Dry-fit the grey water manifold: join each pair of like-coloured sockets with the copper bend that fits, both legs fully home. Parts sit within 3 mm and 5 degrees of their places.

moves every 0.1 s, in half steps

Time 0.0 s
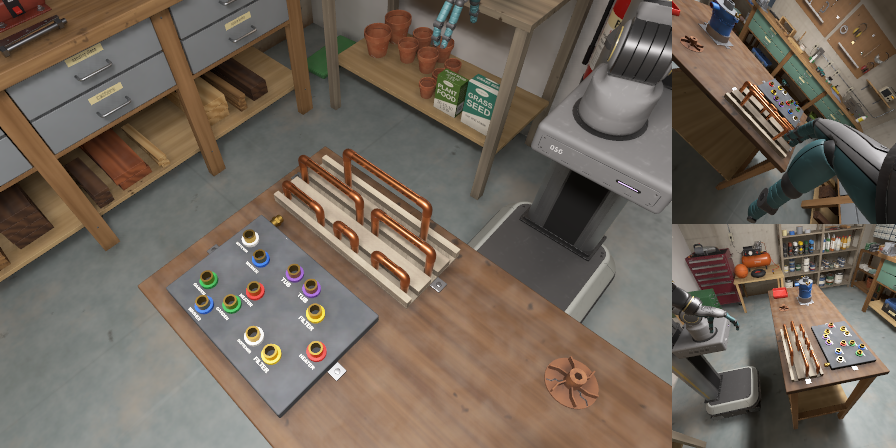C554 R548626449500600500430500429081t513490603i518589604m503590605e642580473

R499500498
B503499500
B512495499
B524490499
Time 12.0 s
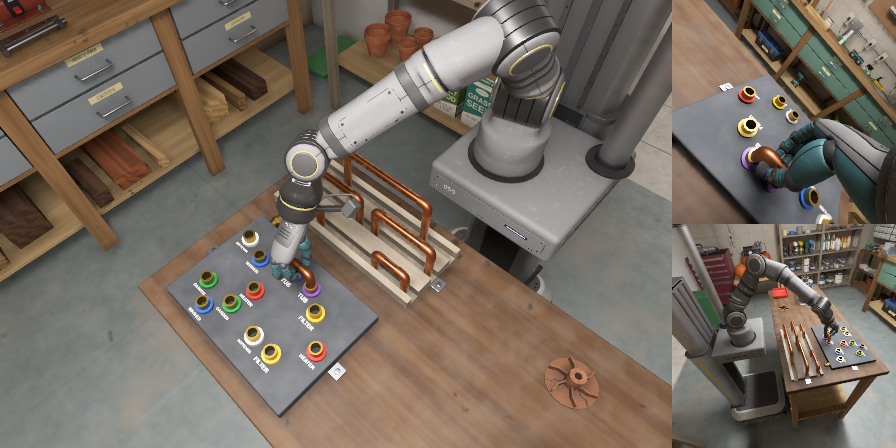C554 R473674354514599509434516426014t513525605i518552605m504551604e550588386

R497488499t500495500i500506500m500506500
R499476498i500506500m500507500
R507458497501500502500m500505501
R524448497503500503500
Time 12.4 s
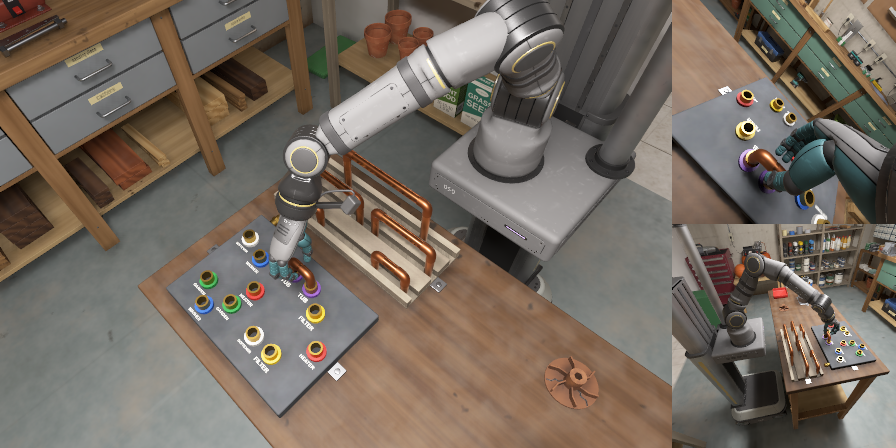C554 R474670354513599509434516426025t513520605i518558605m504558605e551586387

R558454498505502507500
R587468502507504508500
R607486504508504510500
R613496506508504510500
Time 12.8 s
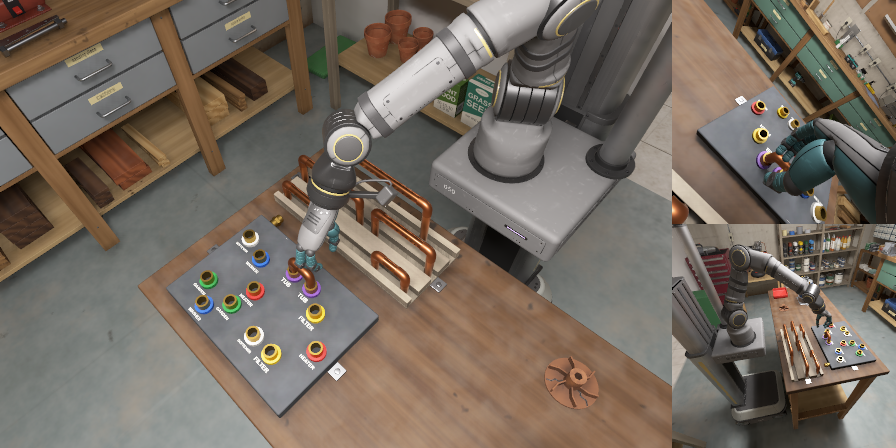C554 R487664354508599513432515428026t513520605i518558605m504558605e564578395

R599504505507502508500
R584508505504502505500
R569512505505502502500m500501500
R562518503503502503500
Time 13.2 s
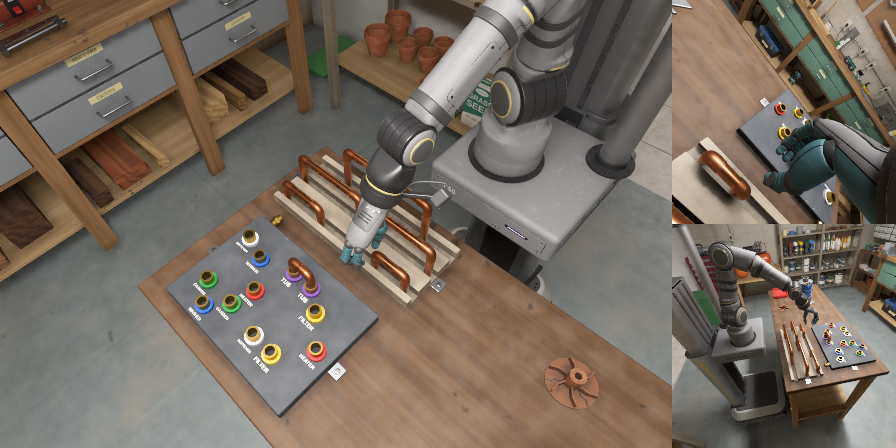C554 R504665355504599516430514430026t513520605i518558605m504558605e570574411

R550520501503500503500
R532518500501500504500
R517514500
R506510500
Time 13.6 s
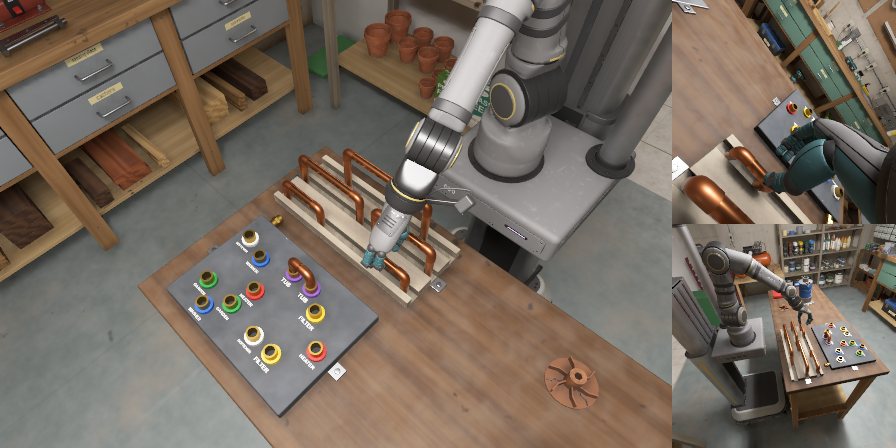C554 R511669356502599517430514430027t513520605i518558605m504559605e567573418

R502506499
hold
hold
R498500501
hold
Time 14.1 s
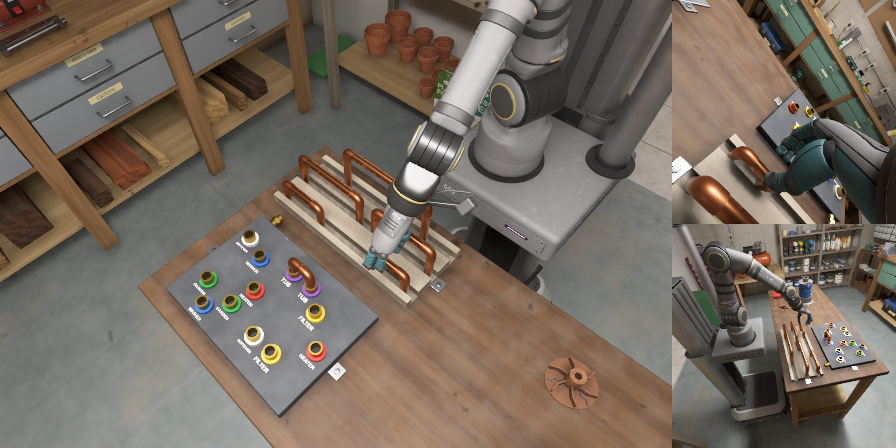C554 R511669356502598517430514430027t513520605i518558605m504559605e567573417

hold
R501512502
R501524504
R501534504
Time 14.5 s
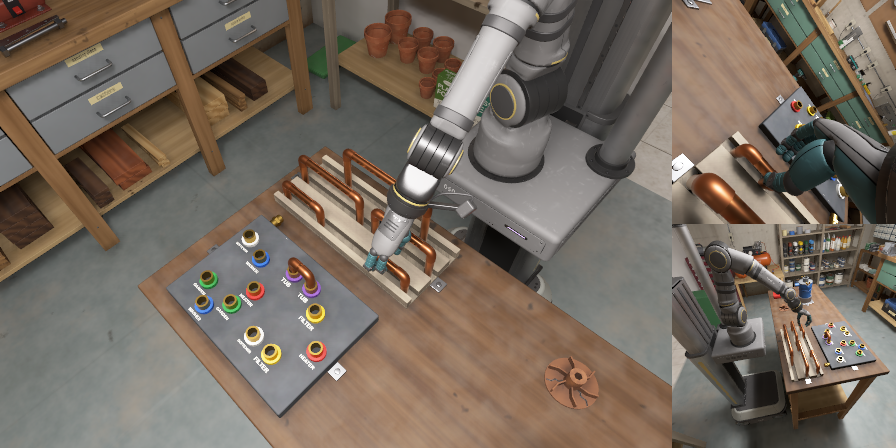C554 R512672356502598517430514430027t513520605i518558605m504559605e568573414

R501534504
R501530504
R501524504
hold
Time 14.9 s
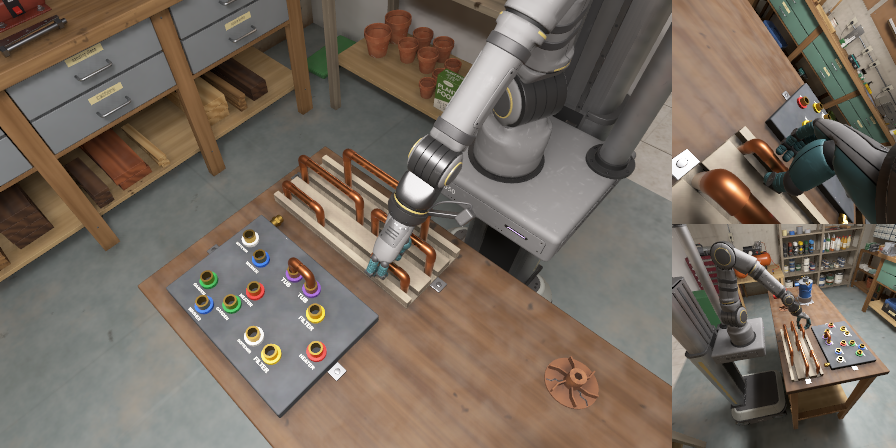C554 R512677357502598517430514430027t513520605i518558605m504559605e571574407

hold
hold
Rt500508500i500494500m500494500
Rt500510500i500491500m500490500
hold
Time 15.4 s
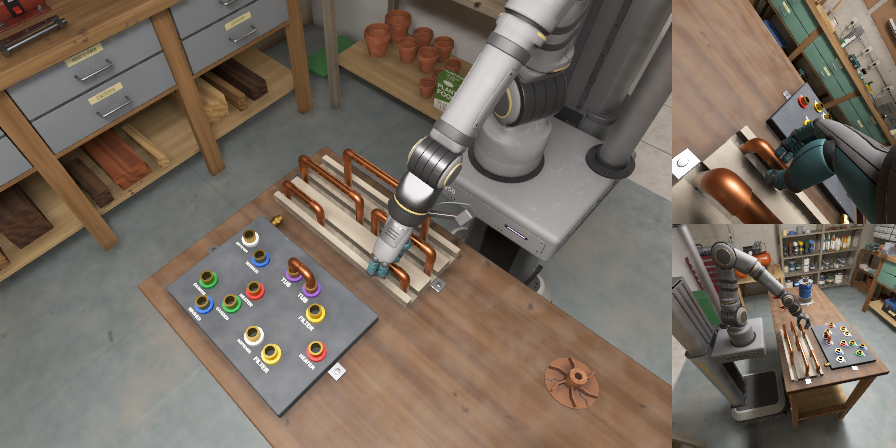C554 R512678357502598517430514430016t513525605i518554605m504554606e571574406

Ri500495500
Rt501506499i500495500m500495499
Rt501509498i500493499m500493498
Rt501512496i499491498m500492497
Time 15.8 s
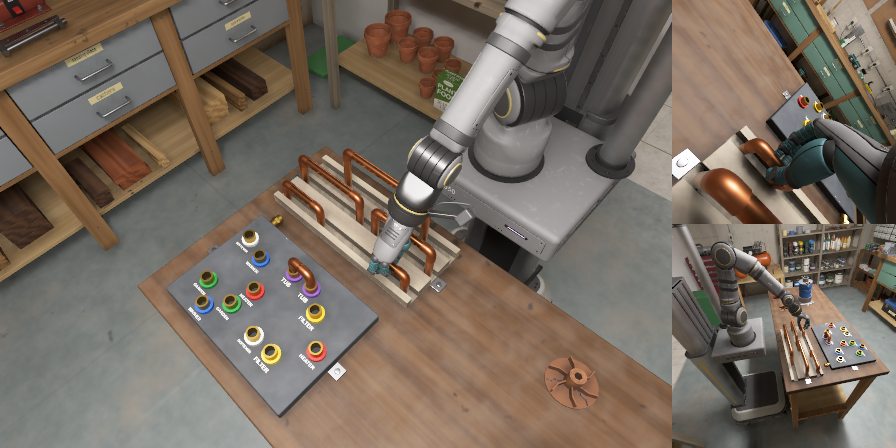C554 R512678357502598517430514430012t513526606i518550606m503550606e571574406

Rt501515495i499490497m500491496
Rt501518493m501491495
Rt501520493i499490496m501491495
R498500501
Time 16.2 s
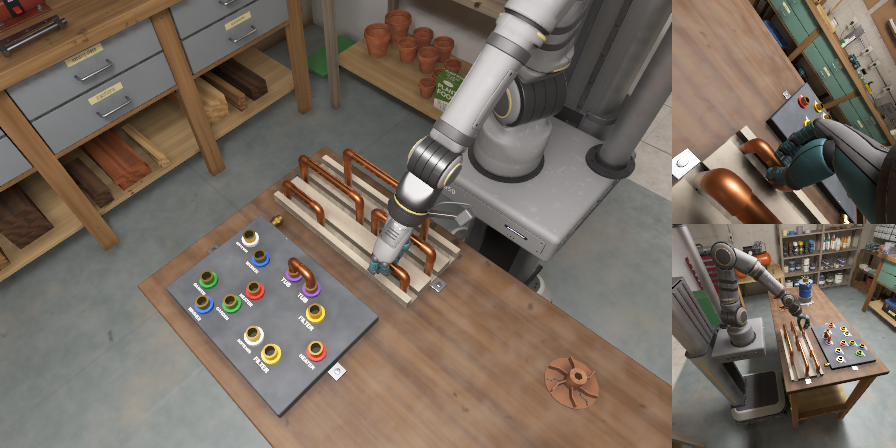C554 R512678357502599517430514430010t513526605i517549606m504549605e571574406

hold
hold
R499480498
R502460499501500497500
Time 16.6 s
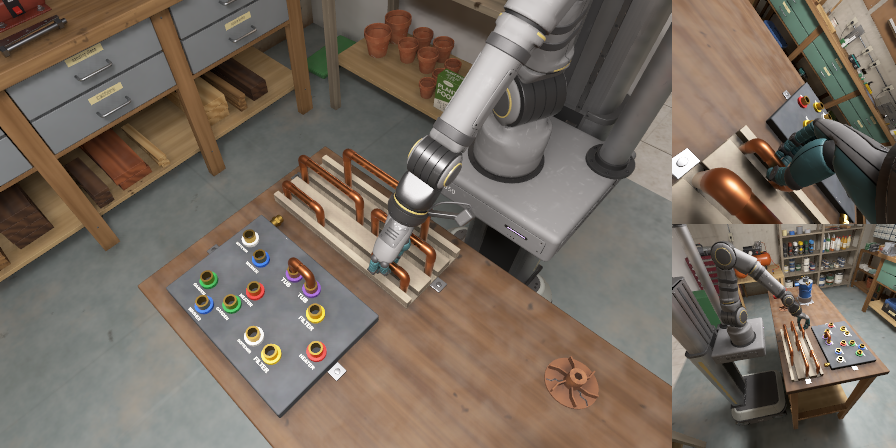C554 R512677357502598517430514430010t513526605i517549606m504549605e571574407

R502442499
R496432501
R486420502
R465406499501500502500
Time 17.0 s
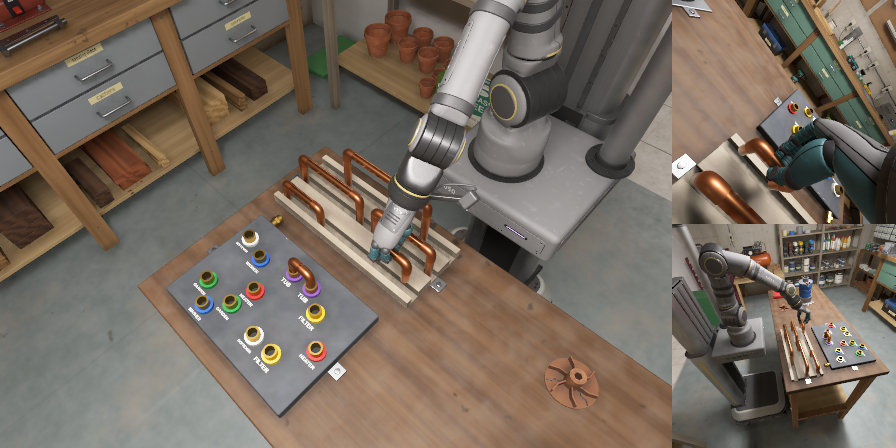C554 R512667357504598517430515430010t513526605i517549606m504549605e563574425

R444410495e476508531
R415434491e473504487
R395462491e450510473
R379482489e415526482
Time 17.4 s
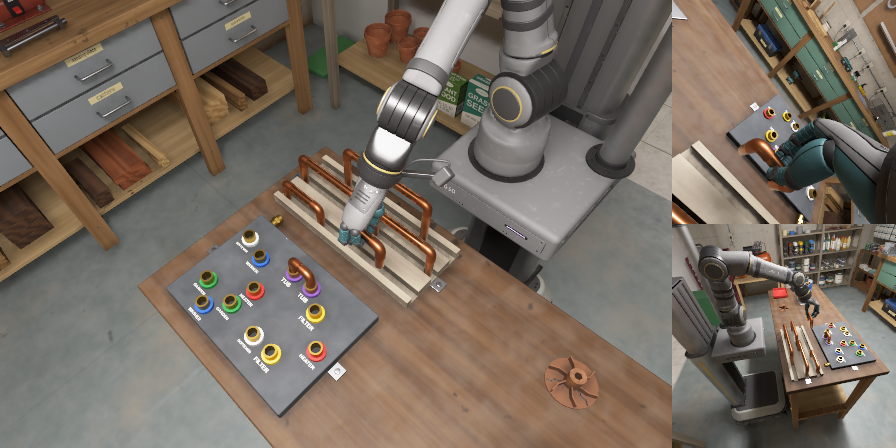C554 R499652355503598518430515430010t513526605i517549606m504549605e558576427

R371494490502498499500
R366502489
R366504489
R368502489
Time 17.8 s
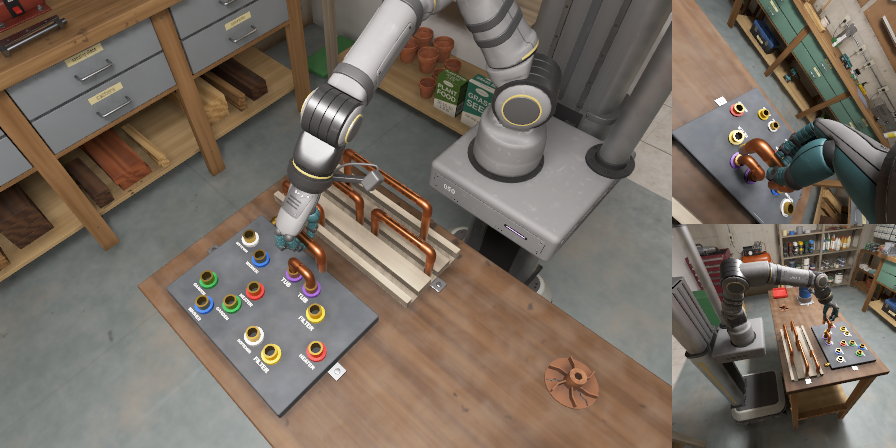C554 R475651353504598519431517430010t513526605i517549606m504549605e537585425

R368502489500500500500
R368502489
R368506489500498500500
R380522490
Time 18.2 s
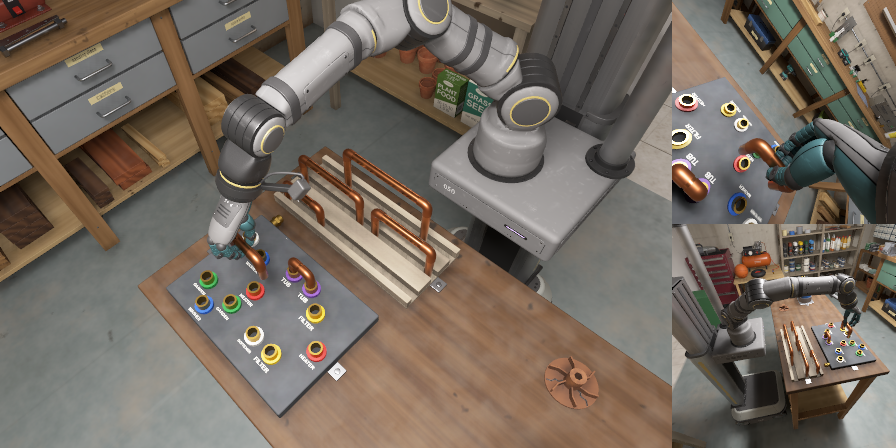C554 R451652351505598519431518430010t513526605i517549606m504549605e521601416

R397542492
R429558496501500502500
R458562498
R480550499
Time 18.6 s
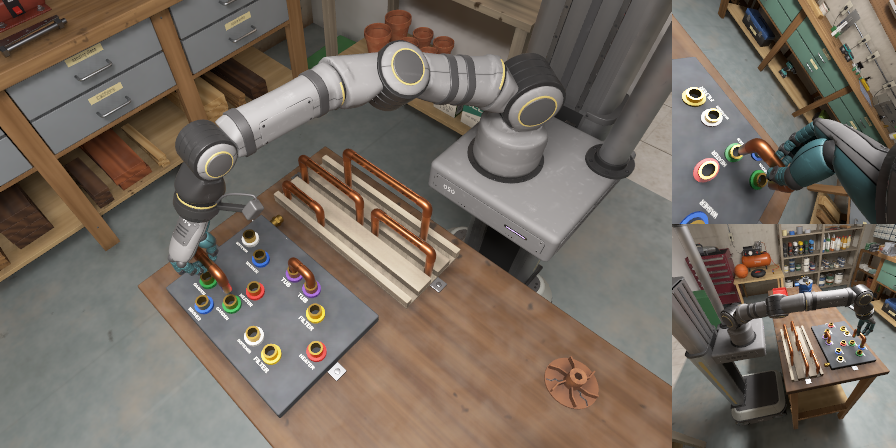C554 R437661350506598520432518429010t513526605i517549606m504549605e515617404

R494534500
R498518501
hold
R500502500
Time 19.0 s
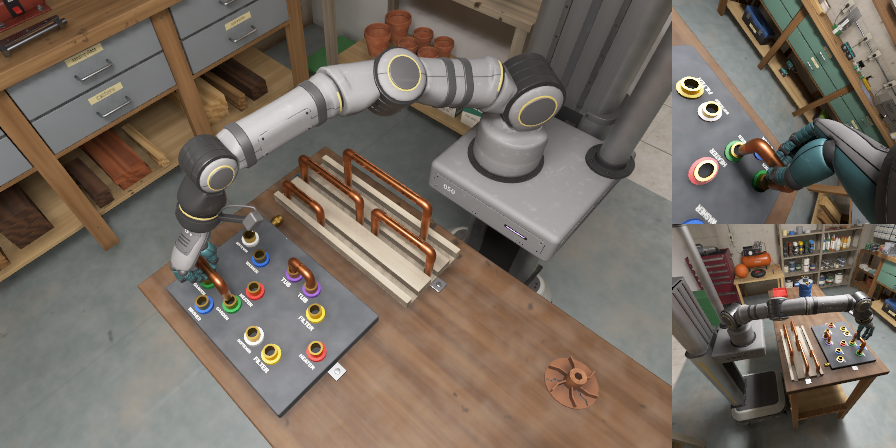C554 R436666350505598520432518429010t513526605i517549606m504549605e514619404

hold
R500498500
hold
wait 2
R500502500497498499500
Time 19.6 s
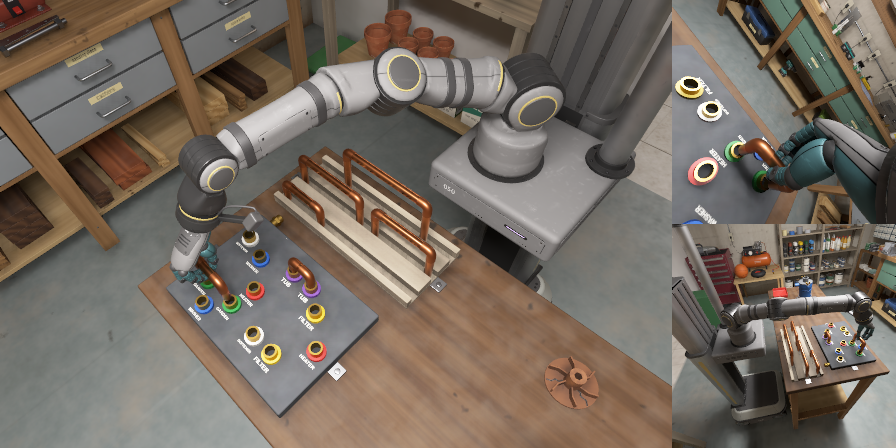C554 R436666350505598520432518429010t513526605i517549606m504549605e514619405

R503504501497498497500
R503504501497498497500
R503502501497498497500
R500504500497498499500
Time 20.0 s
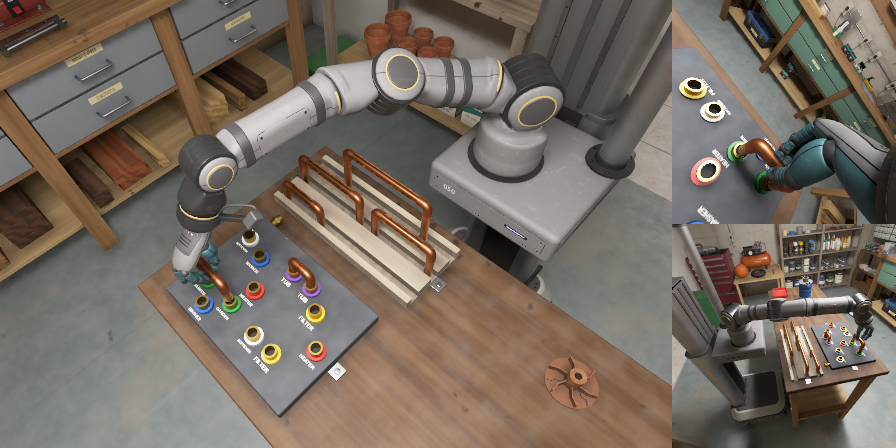C554 R436667350506598518433517428010t513526605i517549606m504549605e514619405

R500508500
R500512500
R500514500
R500518500
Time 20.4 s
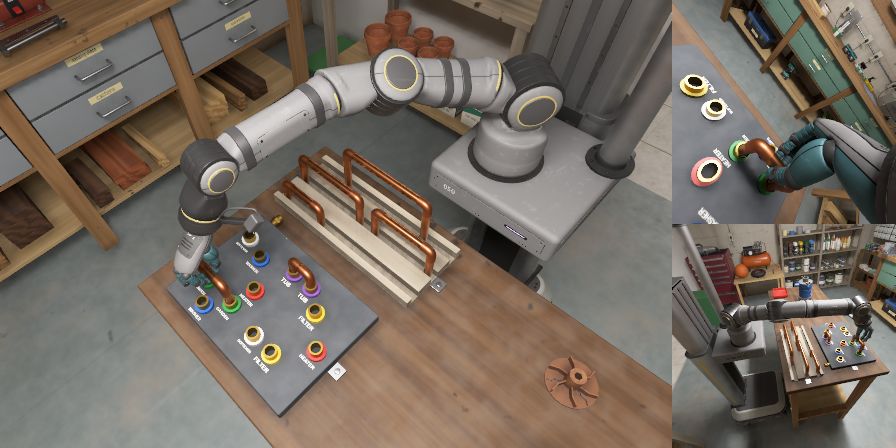C554 R436670350506598517433517428010t513526605i517549606m504549605e513620406

R500518500
R500518500
R501514502
R500510500
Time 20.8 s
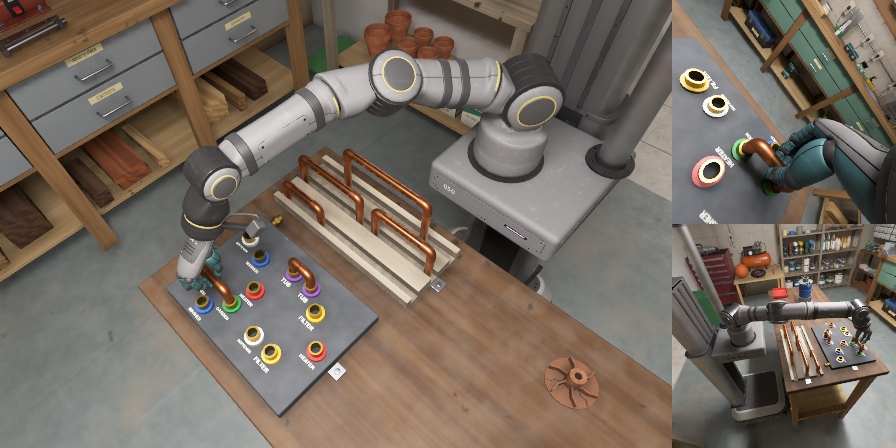C554 R436673350506598517433517428010t513526605i517549606m504549605e513621407

hold
R500502500
hold
hold
hold
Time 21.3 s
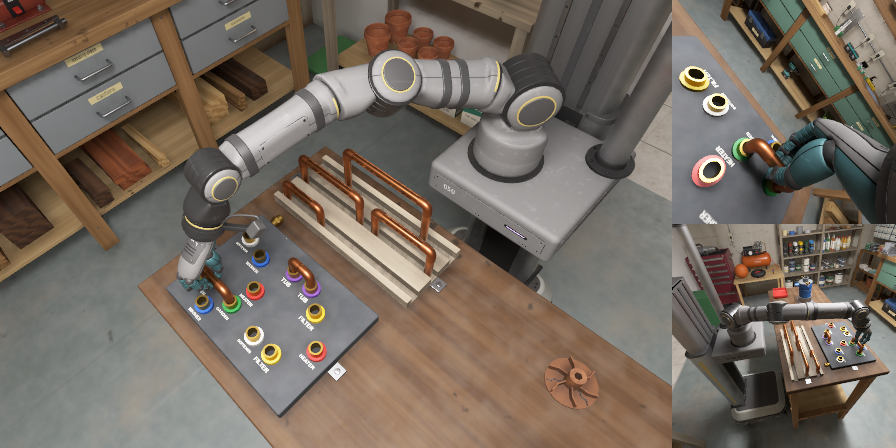C554 R436674350506598517433517428010t513526605i517549606m504549605e513621407

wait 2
Rt499502500i501500500m500500501
Rt499500500i500499500m500499500
Rt500499500i500501500m500501500
Rt500499499i499501499m500501499
Rt500499499i500502499m500502499
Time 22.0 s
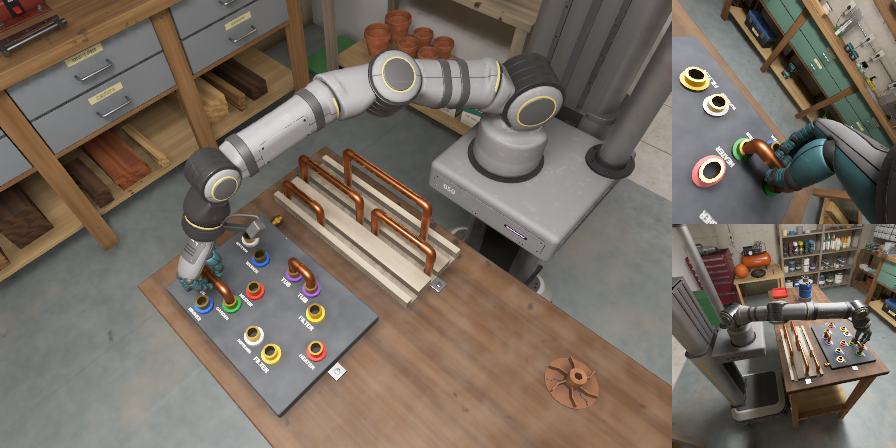C554 R436674350506598517433517428014t513524605i517551606m504551605e513621407

R500498500t500498500i500503500m500503500
R499488498t500494500i500509500m500508500
R499474498t500496500i500507500
R505458507498500501500i501505500
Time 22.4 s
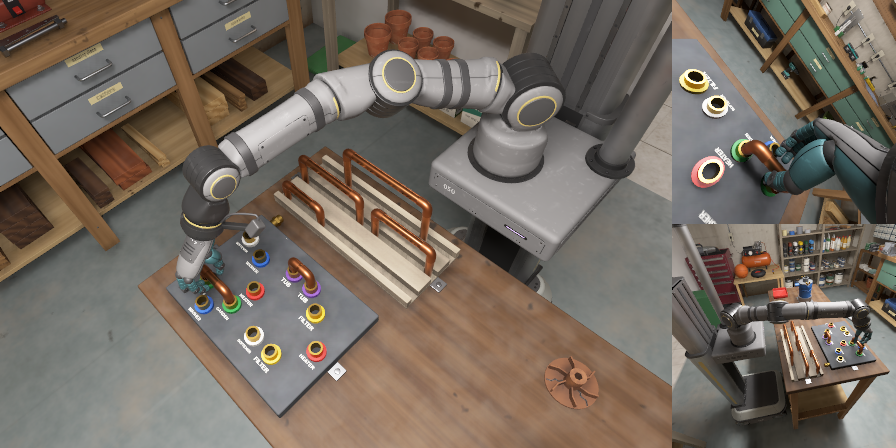C554 R436673350506598517433517428023t513520605i517556605m503556605e513621406

R513448521496500500500i501501500
R533454549491502499500
R551468572489502500500e530418613
R566484590489504500500
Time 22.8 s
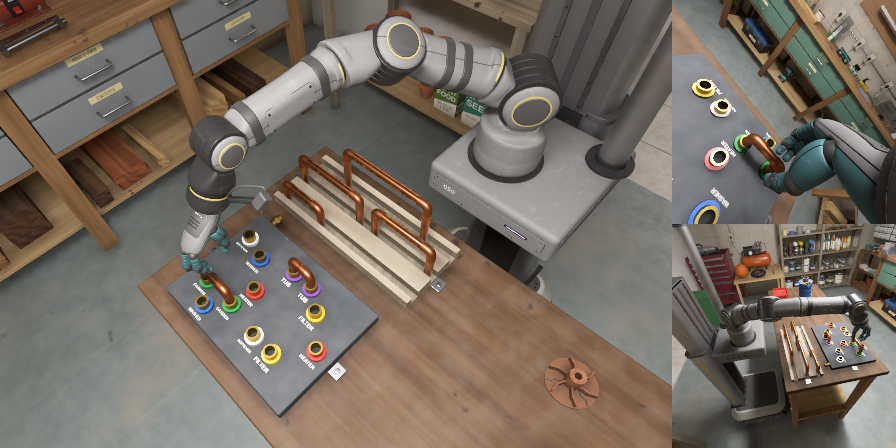C554 R440664357506599513433513427027t513519605i518559605m503559605e516611419

R575496595488504498500t500501500
R576502597486504497500
R574504597484504498500
R574504597484504498500
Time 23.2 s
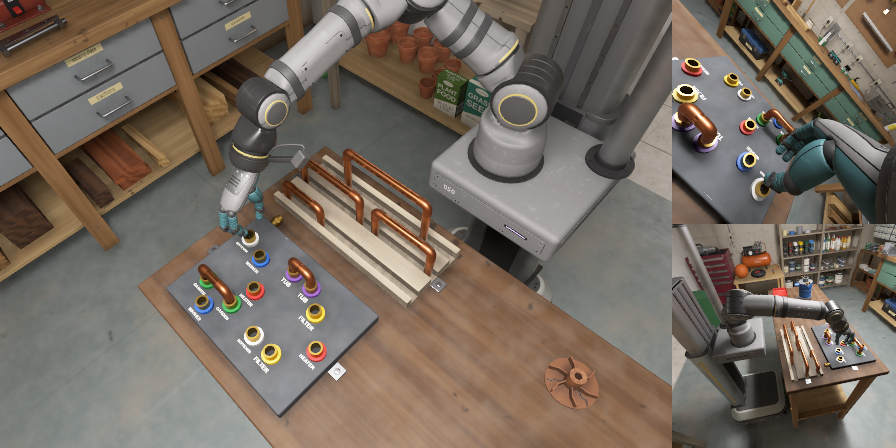C554 R454664374506600504431508428026t513520605i518559605m503559605e527599440

R572504594486504497500
R568506587488502498500
R560508579488502498500
R548512565
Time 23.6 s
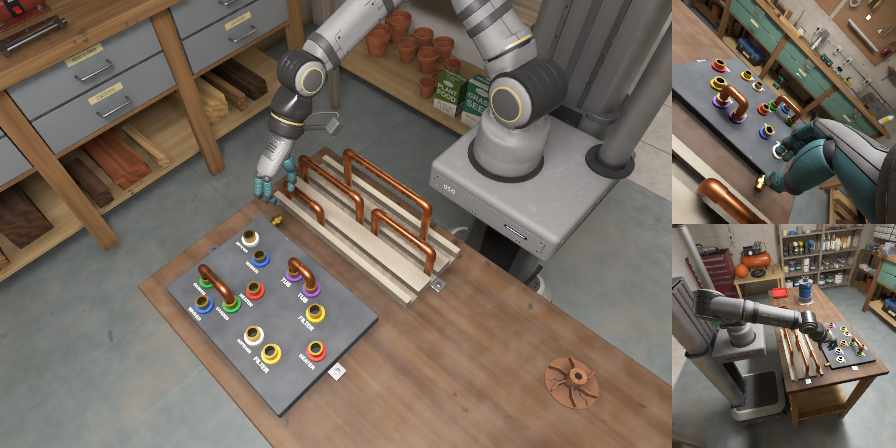C554 R466665390507600496429502429026t513520605i518559605m503559605e541596455

R537516550493502499500
R523520530
R511518517
R505514507
